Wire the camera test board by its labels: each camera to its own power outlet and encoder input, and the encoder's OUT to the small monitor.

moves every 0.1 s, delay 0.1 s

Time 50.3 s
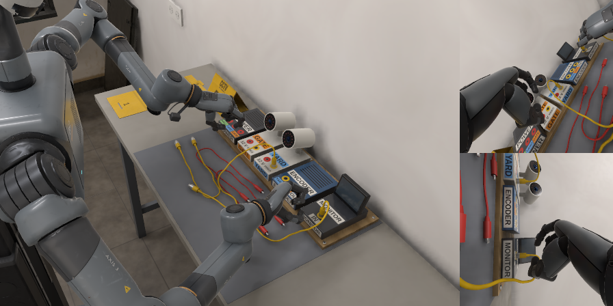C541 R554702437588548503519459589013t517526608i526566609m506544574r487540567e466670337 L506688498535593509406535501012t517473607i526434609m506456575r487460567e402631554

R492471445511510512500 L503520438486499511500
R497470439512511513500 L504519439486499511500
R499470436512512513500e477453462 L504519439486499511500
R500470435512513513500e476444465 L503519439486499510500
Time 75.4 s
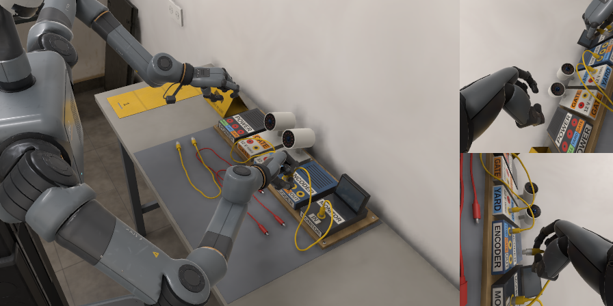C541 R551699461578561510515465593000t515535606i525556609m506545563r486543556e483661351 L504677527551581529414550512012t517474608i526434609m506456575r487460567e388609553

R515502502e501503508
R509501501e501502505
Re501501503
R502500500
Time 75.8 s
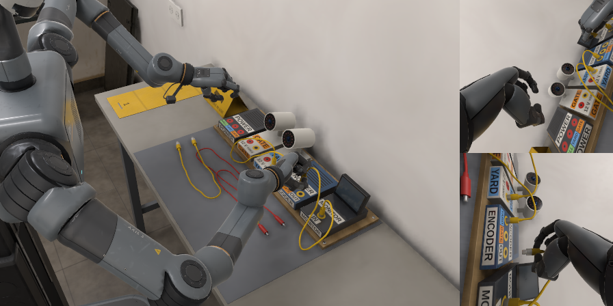C541 R559700462581558511512466593000t515535606i525556609m506545563r486543556e483663354 L504677527551581529414550512012t517474608i526434609m506456575r487460567e388609553

hold
hold
hold
R500505500502500499500
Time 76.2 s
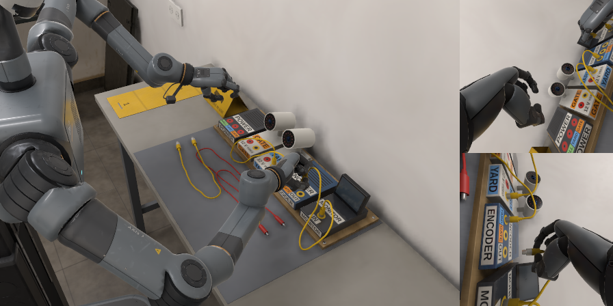C541 R559700462581558511512466593000t515535606i525556609m506545563r486543556e483663354 L504677527551581529414550512012t517474608i526434609m506456575r487460567e388609553

R500512500504500499500
R500518500505500500500
R500519500505500500500e481525509
R501515500
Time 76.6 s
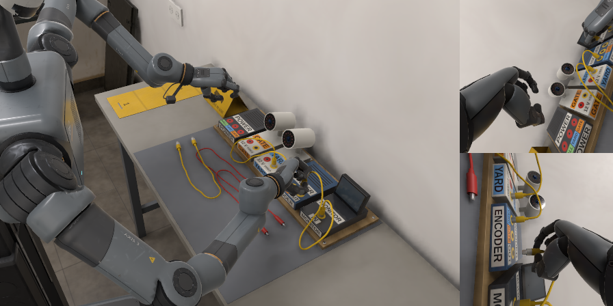C541 R560704463581557514512461591000t515535606i525556609m506545563r486543556e478670356 L504677527551581529414550512012t517474608i526434609m506456575r487460567e388609553

R502510500
R502505501
R503503501
R503502501
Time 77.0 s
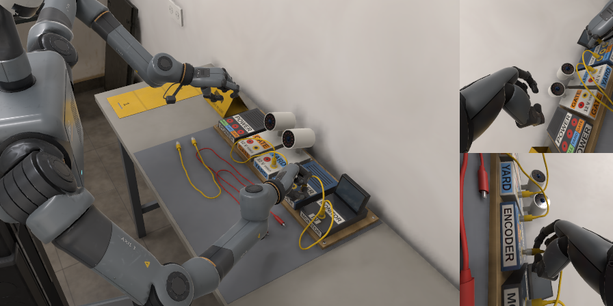C541 R560709463581556515512459590000t515535606i525556609m506545563r486543556e474675359 L504677527551581529414550512012t517474608i526434609m506456575r487460567e388609553

hold
R500501500501501498500 L500500500
R498501499500501495500
R496502499500501494500
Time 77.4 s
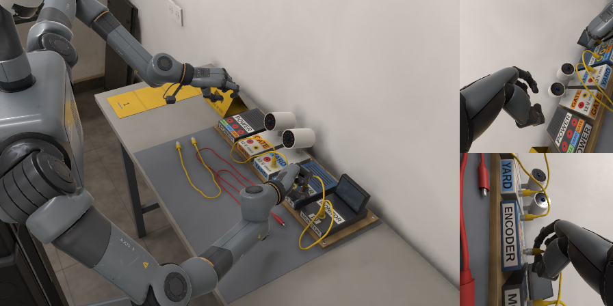C541 R561709463582555515511458590000t514535605i525556609m506545563r486543556e473677360 L503677527551581529414550512012t517474608i526434609m506456575r487460567e388609553

R495502499500501494500
R495503498500501494500
R495503499500501495500
R497503499499501497500
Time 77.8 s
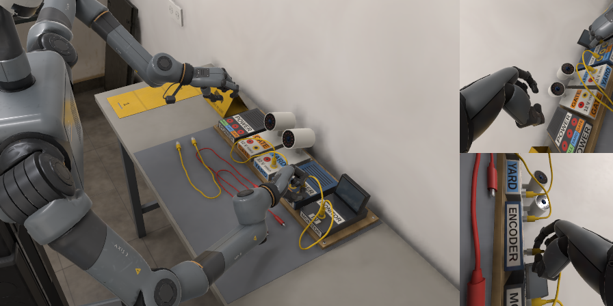C541 R559709463587547514509457590000t514535606i525557609m506545563r486543556e468681361 L503677527551581529414550512012t517474608i526434609m506456575r487460567e388609553

hold
hold
R499502499500500500500
hold
